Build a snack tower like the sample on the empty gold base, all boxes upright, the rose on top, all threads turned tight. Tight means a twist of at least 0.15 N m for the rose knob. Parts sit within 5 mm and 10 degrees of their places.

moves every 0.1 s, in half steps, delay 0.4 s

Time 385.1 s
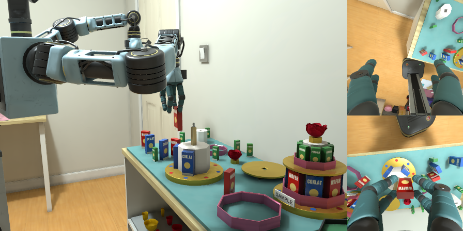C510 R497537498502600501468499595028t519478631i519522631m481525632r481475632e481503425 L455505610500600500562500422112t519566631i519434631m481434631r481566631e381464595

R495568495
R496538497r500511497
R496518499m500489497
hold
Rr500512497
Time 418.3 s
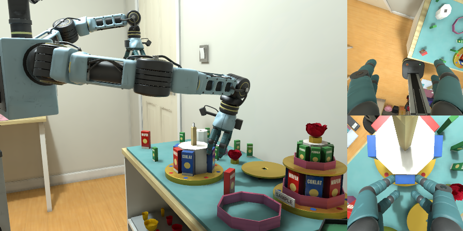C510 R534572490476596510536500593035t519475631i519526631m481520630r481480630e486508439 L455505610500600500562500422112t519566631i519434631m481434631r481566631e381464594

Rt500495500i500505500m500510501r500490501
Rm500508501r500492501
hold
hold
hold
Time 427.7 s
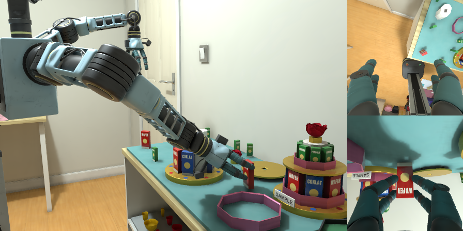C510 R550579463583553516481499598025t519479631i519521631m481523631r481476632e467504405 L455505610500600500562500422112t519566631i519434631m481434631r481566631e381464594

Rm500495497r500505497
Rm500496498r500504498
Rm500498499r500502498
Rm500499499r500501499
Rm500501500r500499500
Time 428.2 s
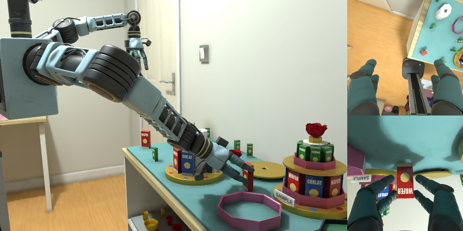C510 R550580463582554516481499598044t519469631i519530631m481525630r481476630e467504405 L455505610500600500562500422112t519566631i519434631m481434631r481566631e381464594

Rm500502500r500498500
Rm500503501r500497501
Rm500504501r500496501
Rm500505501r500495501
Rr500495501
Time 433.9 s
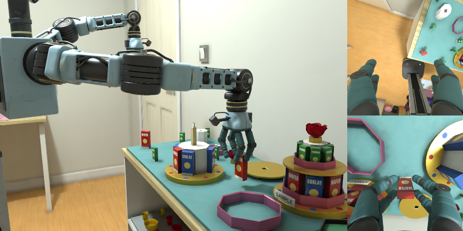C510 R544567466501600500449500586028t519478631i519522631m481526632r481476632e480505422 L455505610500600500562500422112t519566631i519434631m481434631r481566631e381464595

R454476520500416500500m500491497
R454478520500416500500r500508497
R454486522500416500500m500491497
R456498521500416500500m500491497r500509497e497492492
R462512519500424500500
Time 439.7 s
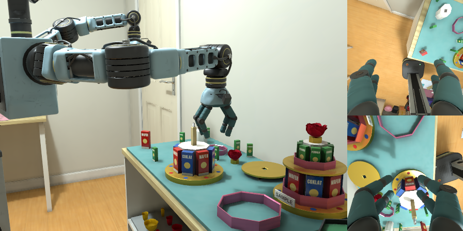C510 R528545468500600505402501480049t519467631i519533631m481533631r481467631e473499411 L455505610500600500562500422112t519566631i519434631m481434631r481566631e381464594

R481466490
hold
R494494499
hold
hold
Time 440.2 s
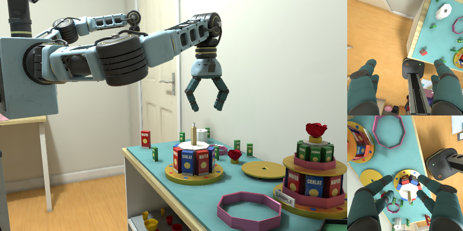C510 R522530464501600500400501494049t519467631i519533631m481533631r481467631e472497410 L455505610500600500562500422112t519566631i519434631m481434631r481566631e381464594

B501498497
B505490488
B510479475
B514467461
B518457450
B522448440
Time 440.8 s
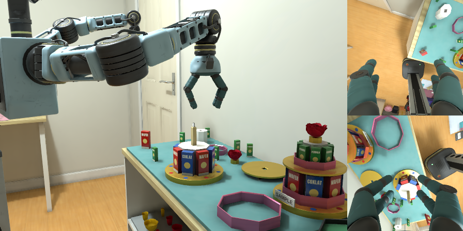C510 R521528463500600500400500495049t519467631i519533631m481533631r481467631e472497409 L456505609500600500562500421112t519566631i519434631m481434631r481566631e382464594

B524442434
B525439429
B525438428
B524439429
B523443433
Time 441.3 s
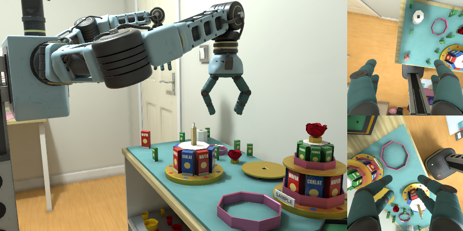C510 R534528427500600500401500512049t519467631i519533631m481533631r481467631e477497378 L494505582500600500548500412112t519566631i519434631m481434631r481566631e424464576

B521449440
B518457449
B514467461
B510478474
B505490488
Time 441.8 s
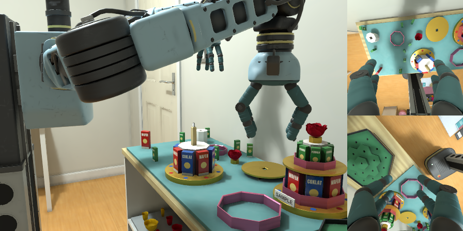C510 R541529368500600500407500536049t519467631i519533631m481533631r481467631e473497337 L541505529500600500524500403112t519566631i519434631m481434631r481566631e470464543

hold
hold
hold
hold
hold
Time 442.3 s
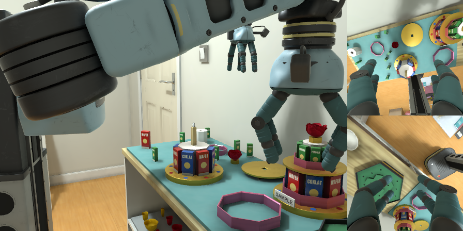C510 R540529345500600500411500546049t519467631i519533631m481533631r481467631e470497324 L556505504500600500514500401112t519566631i519434631m481434631r481566631e484464530

hold
hold
hold
L489492509t500490500i500510500m500510500r500490500
L480486517500496500500t500488500i500512500m500512500r500488500
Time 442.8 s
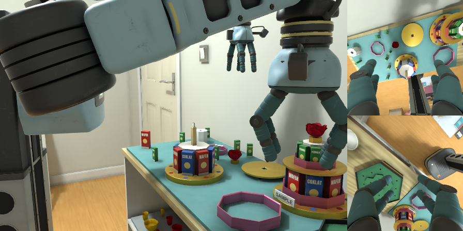C510 R540529345500600500411500545049t519467631i519533631m481533631r481467631e470497324 L556505505500600500514500401112t519566631i519434631m481434631r481566631e484464529

L460492535500490500500t500489500i500511500m500511500r500489500
L440506554500482500500t500489500i500511500m500511500r500489500
L418526574500476500500t500489500i500511500m500511500r500489500
L404544588500470500500t500489500i500511500m500511500r500489500
L399558593500468500500t500489500i500511500m500511500r500489500
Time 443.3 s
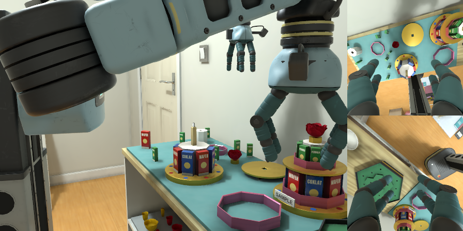C510 R540528346500600500411500545049t519467631i519533631m481533631r481467631e470497324 L555504506500600500515500401100t519558631i519441632m481441632r481559632e483463530

L397566593498466502500t500489500i500511500m500511500r500489500e406528602
L396572589498466502500t500496500i500510500m500510500r500490500e405540594
L398574589498466502500t500496500i500504500m500504500r500496500e406562590
L398576589500466502500t500499500i500500499m500500499
L398576591500466502500t500494499i500507499m500507499r500493499
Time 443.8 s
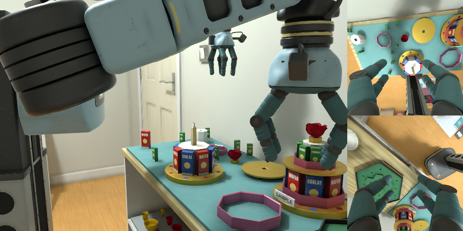C510 R540528346500600500411500545049t519467631i519533631m481533631r481467631e470497324 L538511521501600500533500406065t519539631i519458632m481458632r481542631e465464553

L398576589500466502500t500499500i500501500m500501500r500499500e399600563
L398576589500466502500t500494499i500509499m500509499r500491499
L398576589500464502500t500501500i500499500m500499500r500501500
L400578591500464502500i500499500m500499500r500501500
L400578589502464502500
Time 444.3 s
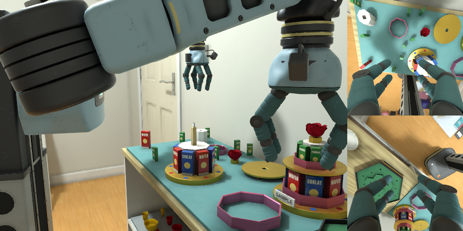C510 R540528346500600500411500545049t519467631i519533631m481533631r481467631e470497324 L518525539501600500554499416049t519532631i519467631m481467631r481533631e445479570

L398578589502466502500e388600492
L398578589502466502500
L398578591502466502500
L398580591502464504500e397550464
L400580589502466504500
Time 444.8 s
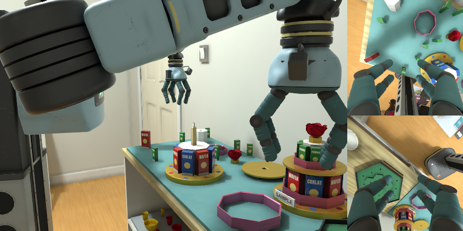C510 R540528346500600500411500545049t519467631i519533631m481533631r481467631e470497324 L499541556501600499573498431049t519533631i519467631m481467631r481532631e422502574

L409574580502468504500
L424566568502474502500
L442552551
L458542535
L476526521
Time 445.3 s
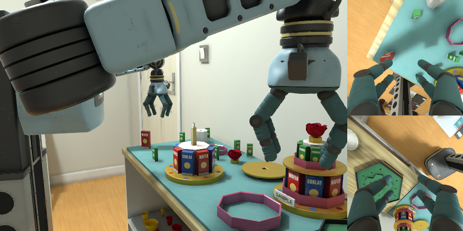C510 R540528346500600500411500545049t519467631i519533631m481533631r481467631e470497324 L479557573501600499587499450049t519533631i519467631m481467631r481533631e401513566

L487512510500498500500
hold
L496500500
hold
hold
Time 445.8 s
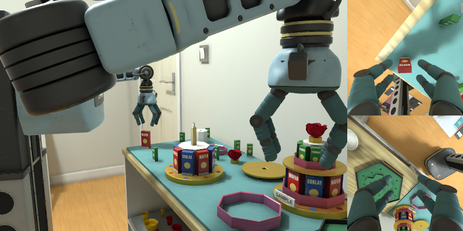C510 R540528346500600500411500545049t519467631i519533631m481533631r481467631e471497324 L469566582500600500591500458049t519533631i519467631m481467631r481533631e395515563

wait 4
L500512496500498500500
L501526496500494502500e504504501
L501538496e504504501
L500540498i500501500m500501500r500499500e502506500
L498534498t500496499i500506499m500506499r500494499
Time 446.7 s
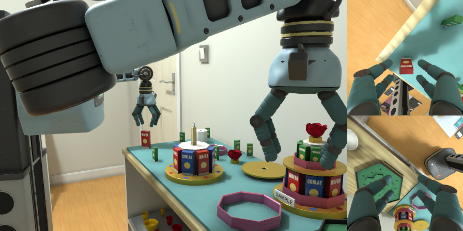C510 R540528346500600500411500545049t519467631i519533631m481533631r481467631e471497324 L469566582500600500591499459049t519533631i519467631m481467631r481533631e395515562

L498526498t500495500i500505500m500505500r500495500
L498516500t500495500i500505500m500505500r500495500
Lt500496500i500504500m500504500r500496500
Lt500496500i500504500m500504500r500495500
Lt500496500i500504500m500504500
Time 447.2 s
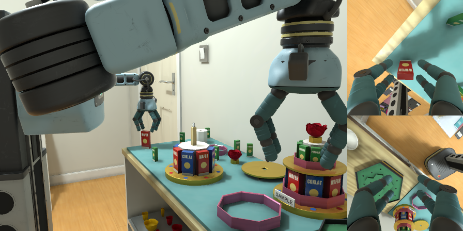C510 R540528346500600500411500545049t519467631i519533631m481533631r481467631e471497324 L469573582499600500592501461047t519532631i519469631m481469631r481531631e396516563

Lt500500501i500501500m500501500r500498500
Lt500498500i500505499m500507499r500493499
Lt500494498i500510497m500512497r500488497
Lt500492497i500513496m500515496r500485495
hold
L498498500t500498499i500504499m500513496r500487496
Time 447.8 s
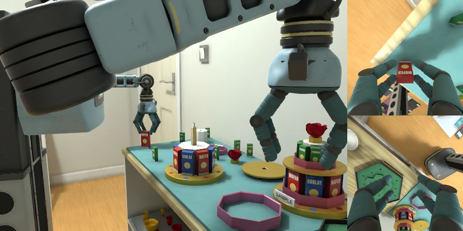C510 R540528346500600500411500545049t519467631i519533631m481533631r481467631e471497324 L469575582499600500592500461033t519525631i519476631m481474631r481526631e396516563

L498490498t500505502i500491503m500502500r500499500
L500478498t500505503i500490504m500503500r500499501
L509452489500504500500i500491503
L521432473500510500500m500505500r500497500e515494510
L548426444500518500500r500496500e535490522
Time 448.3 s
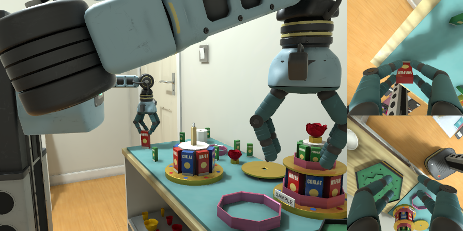C510 R540528346500600500411500545049t519467631i519533631m481533631r481467631e471497324 L469575582499600500592500461014t519518628i519488627m481475631r481524631e396516563

L572432417500526500500m500505500r500495499
L590446396500528500500m500505499r500494499
L597456387500530500500m500506499
L601464383500530500500r500493498
L600466381498530500500m500507498
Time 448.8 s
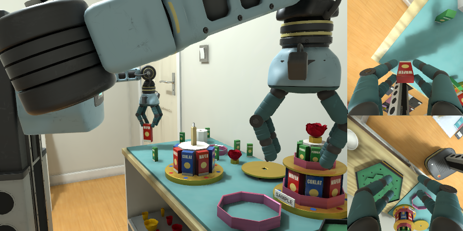C510 R540528346500600500411500545049t519467631i519533631m481533631r481467631e471497324 L474564577500600500590500456029t519522631i519478631m481475632r481526632e398515564

L600466381498530498500r500492498
L600466381498530498500r500492498
L602466381498530498500m500508498r500491498e646416488
L602466379498530498500
L604466380498530498500
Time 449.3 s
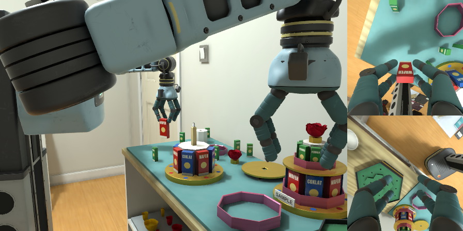C510 R540528346500600500411500545049t519467631i519533631m481533631r481467631e470497324 L494556555499600501579502438029t519522631i519478631m481475632r481525632e418504573

L602466381498530498500m500509497r500490497
L604470380498530498500
L602480381498530498500
L597512387498530498500m500510497r500490497
L584546399498530498500r500489497e605502417
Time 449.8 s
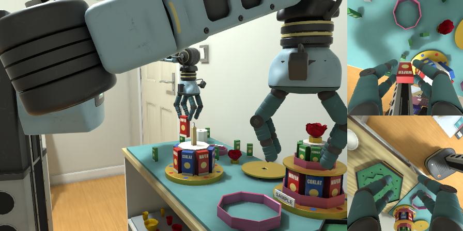C510 R540528346500600500411500545049t519467631i519533631m481533631r481467631e470497324 L515549531499600501564502423029t519522631i519478631m481476632r481525632e447488571

L558578430498526496500m500511497
L532590462498522496500
L511584489498514496500
L500566500m500512497r500488497
L498542502
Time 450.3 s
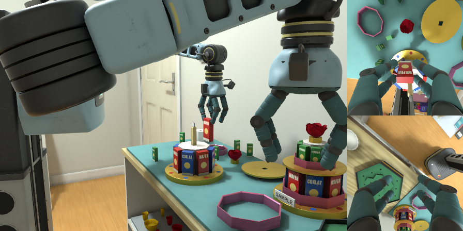C510 R540529345500600500411500545049t519467631i519533631m481533631r481467631e470497324 L536552508498600501545502411029t519522631i519478631m481475631r481524631e477482553

L498520502500502498500
Lm500513497r500487497
hold
hold
Lm500514496r500487496
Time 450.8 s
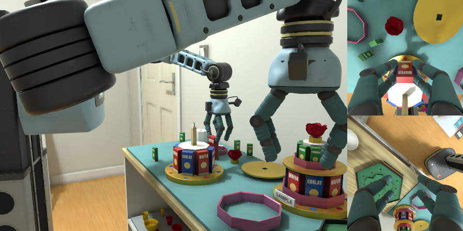C510 R540528346500600500411500545049t519467631i519533631m481533631r481467631e470497324 L538564506500600500540500408029t519522631i519478631m481476631r481524631e480487551

Lr500486496
hold
Lm500515496
L496500502
Lr500485496
Lm500515496
Lm500516495r500485495
hold
Lr500484495
L498506498500500502500m500517495
L498516496499502504500
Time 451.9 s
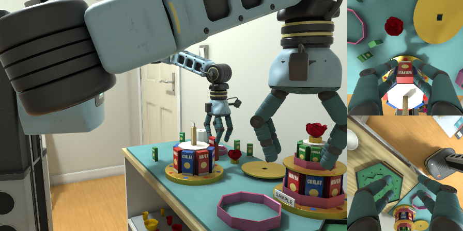C510 R540528346500600500411500545049t519467631i519533631m481533631r481467631e470497324 L538565507500600500539500408029t519522631i519478631m481476631r481524631e479487552

L498524496
L496526499r500484495
L496520500500500500500m500518495
L494516501t500506500i500494500m500512496r500489496
Lt500511500i500489500m500506497r500495497
Lm500504497r500497497
Li500494500m500502497r500498497
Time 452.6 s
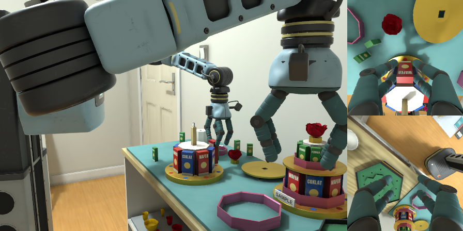C510 R540528346500600500411500545049t519467631i519533631m481533631r481467631e470497324 L538568506498600500538501408029t519522631i519478631m481476631r481524631e481489551

Lm500501498r500499498
Lm500500499r500500499
L500500502m500499500r500501500
L511502507498500502500m500497501r500502501
L522506513497498504500m500496501r500503501
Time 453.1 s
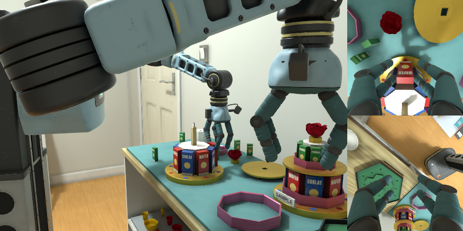C510 R540528346500600500411500545049t519467631i519533631m481533631r481467631e470497324 L537570506498600500538501408050t519533631i519467631m481475629r481526629e481490551

L531512520495498509500m500495502r500505502
L532518528493498511500m500495501r500505501
L519532542494500515500m500496501r500504501
L500544550494500515500
L482540547495500511500
L470528532
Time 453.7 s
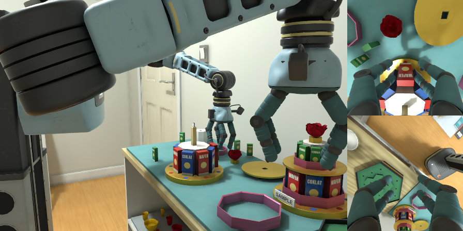C510 R540528346500600500411500545049t519467631i519533631m481533631r481467631e470497324 L540571507496600499539500408050t519533631i519467631m481471630r481529630e482491549

L465512512
L466504498
L471500491
L475500491
L481500492
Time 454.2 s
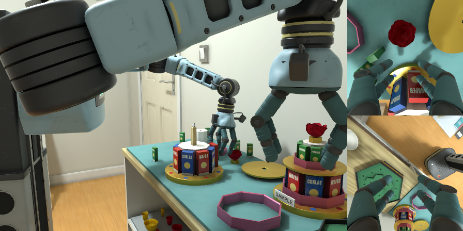C510 R540528346500600500411500545049t519467631i519533631m481533631r481467631e470497324 L540578515487599494539500408050t519533631i519467631m481467631r481533631e482496551

L485498496
hold
hold
hold
hold
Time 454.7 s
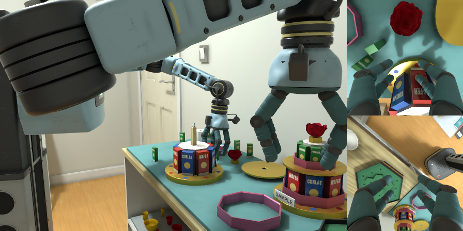C510 R540528346500600500411500545049t519467631i519533631m481533631r481467631e470497324 L535578514487599495539500408050t519533631i519467631m481467631r481533631e480496553

R497490510t500512500i500489500m500488500r500512500 L504494503e509494491
R495486523500498498500 L513484506
R494502549499498494500t500511500i500489500m500488500r500512500 L521460509502502498500
R491530572499496490500t500502499i500496499m500495498r500504499 L527438507501500496500t500494500i500506500m500506500r500494500
R489564594499496488500t500506498i500491498m500490497r500509497 L533426486499490494500t500488500i500512500m500512500r500488500
R485590607498494486500t500501500i500499500m500498500r500502500 L535430455495478493500t500488500i500512500m500512500r500488500
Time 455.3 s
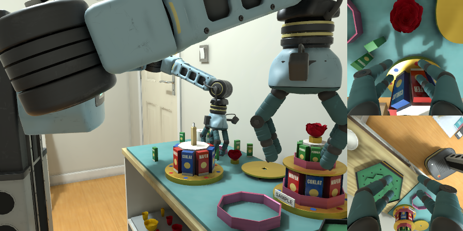C510 R540528346500600500411500545045t519470631i519531631m481531631r481469631e470497324 L534578514487599495539500408050t519533631i519467631m481467631r481533631e479495553

R486608613500492484500t500504500i500495499m500494499r500506499 L536452413491466493500t500497499i500504499m500504499r500496499
R486616615500492484500t500499501i500501501m500503501r500498501 L536476379489456491500t500494498i500509498m500509498r500491498
R484620615500492484500t500502500i500497500m500497500r500503500 L533498355489450489500t500498500i500502500m500503500r500498500
R484620615500492484500t500499501i500501501m500503501r500497501 L529512345488448487500t500494499i500507498m500507498r500493498e548504428
R484620613502492484500i500501501 L527520344488446487500t500499501i500500501m500500501r500500501e545504422
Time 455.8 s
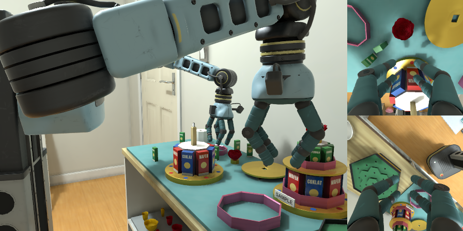C510 R538537362507600498410507543021t519481630i519519630m481517630r481483630e470499324 L541566511491599493545498411028t519522631i519477631m481477631r481523631e482490549

R483618611502492484500 L525524344488446485500t500498499i500504499m500504499r500496499e544506414
R486610598502494484500 L525530344488446485500t500502501i500497501m500498501r500502501e543512404
R488596584502494486500 L524538348490448485500t500501501i500498501e538516397
R490576564 L520546369492454485500t500501501r500502501
R491558543501496494500 L517552393492460487500
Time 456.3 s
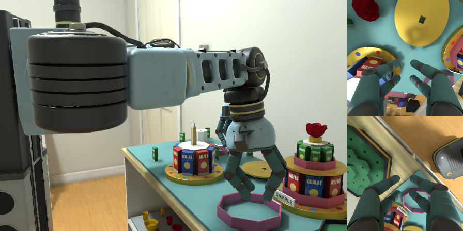C510 R536561384518598498409517538020t519481631i519518631m481518631r481482631e478505327 L549566482502599485572489432019t519518631i519482630m481483630r481518630e491491535

R493536525 L509552428495472489500
L505548457497482492500
L502532480
hold
L498504500498498498500
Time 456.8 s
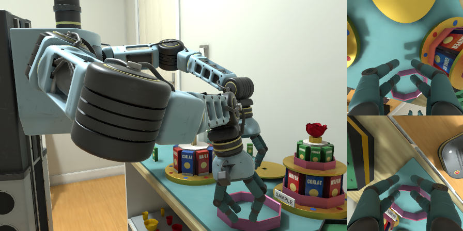C510 R534579398525597499409524535021t519481631i519519631m481519631r481481631e484513333 L554575455515597483589479459022t519519631i519481631m481482631r481519631e497495517

hold
hold
L498500502500500500500
hold
hold
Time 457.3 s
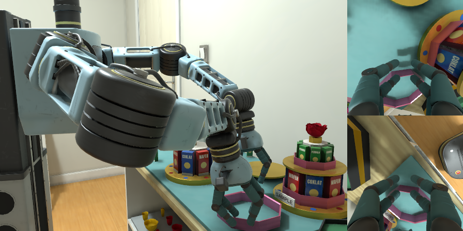C510 R534580399525597499409524535021t519481631i519519631m481519631r481481631e485513333 L555580451519597483590476464022t519519631i519481631m481481631r481519631e498497514

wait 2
R496506502500502498500 L499504504
R494516503500504498500 L499512508500502498500
R494528503e507502505 L501524506
R496536502e507508507 L499532504
R498536502 L498534502
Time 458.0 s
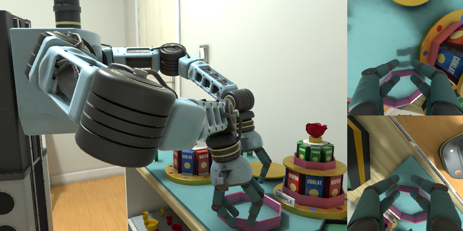C510 R534580399525597499409524535021t519481631i519519631m481519631r481481631e484513333 L555580451519597483590476465022t519519631i519481631m481481631r481519631e498497514

R498534502 L496532500
R499524504 L496526499
R499518506 L496518497
R501510510 L495510495
R503504512 L493504491
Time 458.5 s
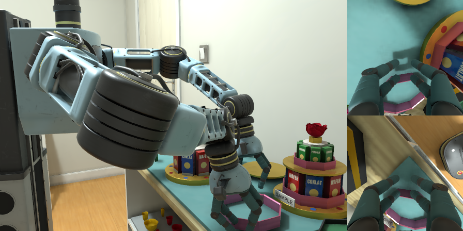C510 R534585399526597499410525536021t519481631i519519631m481519631r481481631e485514334 L555585452519597483590476464022t519519631i519481631m481481631r481519631e498500514

R504500514 L493500489
R504498514 L493498489
R503498512 L493498491
R501498510
hold
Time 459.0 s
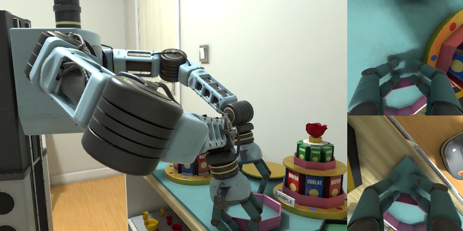C510 R534589400526597499410525536021t519481631i519519631m481519631r481481631e486516335 L555589451519597483590475464022t519519631i519481631m481481631r481519631e498502512

hold
R498498502 L496498500
hold
hold
hold
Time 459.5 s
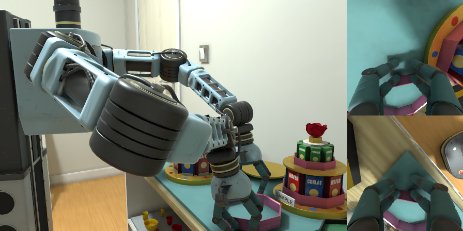C510 R535589402526597499410525536021t519481631i519519631m481519631r481481631e488517336 L554589449519597483590475464022t519519631i519481631m481481631r481519631e498502511

R499496504m500501501 L498498498
R501492506 L496494497
R501482506 L496482497m500499501
R499468506 L496468499
R497450508 L494450503
R494432515 L491432509
R491416525r500499501 L487418522m500499500
R485408538m500500499 L484406534
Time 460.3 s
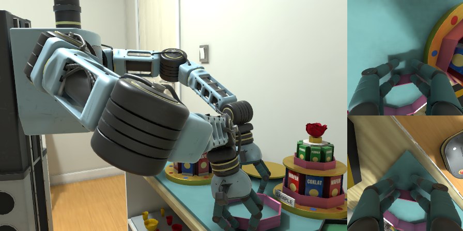C510 R535588402526597499410525536021t519481631i519519631m481519632r481481631e488516336 L554588448519597483590475464022t519519631i519481631m481481631r481519631e498501511

R480406551 L480406547
R475410561 L475408557
R472416570 L470416568
R469422578e557486553 L467422575m500499500e465448575
R466430585 L466430581
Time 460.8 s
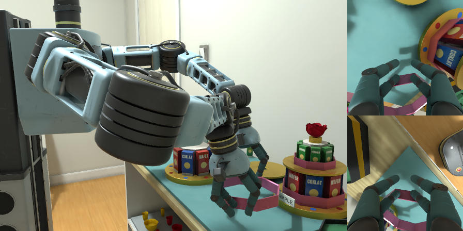C510 R534576405526596499410525536021t519481631i519519631m481519631r481481631e489513336 L552575451520596483590475464022t519519631i519481631m481481631r481519631e497493517

R465436589 L464436587
R463442591 L461442589
R461446593 L461448591
R461450595e556478594 L459450594
R460450598e552460594 L461452593
